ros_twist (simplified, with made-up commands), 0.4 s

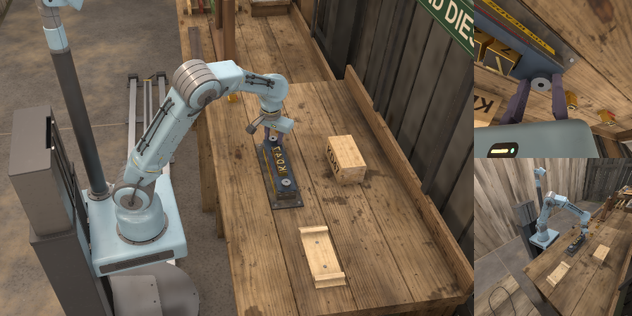R 517 102 70, 0 0 -100, -69 73 0, 36. Base. Camera 82 -1012 1084, 21 70 -68, 96 -28 0

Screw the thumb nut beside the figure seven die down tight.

twist: {linear: {x: -0.013, y: -0.032, z: -0.001}, angular: {x: 0.01, y: -0.01, z: 1.97}}
gripper: {position: 0.036}
cmd_vel: {linear: {x: 0.000, y: 0.000}, angular: {z: 0.000}}
